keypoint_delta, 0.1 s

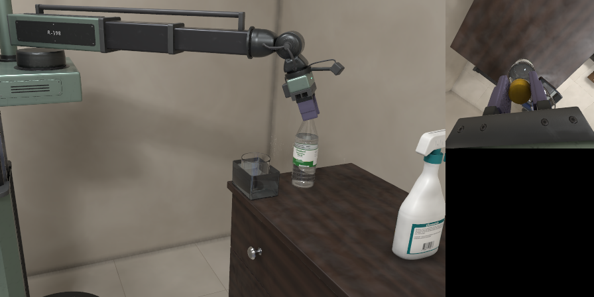R 237 281 1100, 35 93 -11, -31 0 -95, 31. Base. Camera 504, 1 33 94, 100 -3 0

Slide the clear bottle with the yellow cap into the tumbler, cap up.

R498471501493498469512498528 B500500500
